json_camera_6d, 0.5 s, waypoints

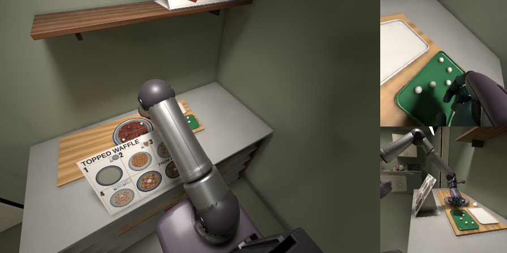R -129 -4 971, 0 65 76, 85 -40 35, 9, tips 18 30 107, 18 64 108, 7 43 74, -10 40 66, -21 39 59. Base. Camera 807, 0 -65 -76
{"arm": {"position": [-0.129, -0.004, 0.971], "rotation": [-0.531, -0.647, 0.548, 0.847, -0.403, 0.346], "gripper": 0.009, "thumb": [0.018, 0.030, 0.107], "index": [0.018, 0.064, 0.108], "middle": [0.007, 0.043, 0.074], "ring": [-0.010, 0.040, 0.066], "little": [-0.021, 0.039, 0.059]}, "base": [0.000, 0.000, 0.000]}

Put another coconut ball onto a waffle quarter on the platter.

{"arm": {"position": [-0.040, -0.015, 1.013], "rotation": [-0.448, -0.686, 0.574, 0.894, -0.341, 0.290], "gripper": 0.009, "thumb": [0.018, 0.029, 0.107], "index": [0.017, 0.063, 0.108], "middle": [0.007, 0.043, 0.074], "ring": [-0.010, 0.040, 0.066], "little": [-0.021, 0.039, 0.058]}, "base": [0.000, 0.000, 0.000]}
